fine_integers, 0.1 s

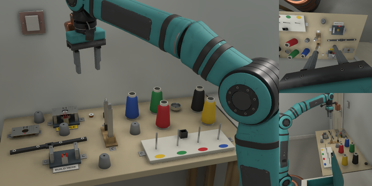R 715 190 313, 0 0 -100, 5 100 0, 54. Camera -184 581 734, 74 -48 -47, -54 -84 1
71477,19032,31261,-750,-31381,7,5395

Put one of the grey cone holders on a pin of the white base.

75582,20871,25600,-1845,-31324,20,5395
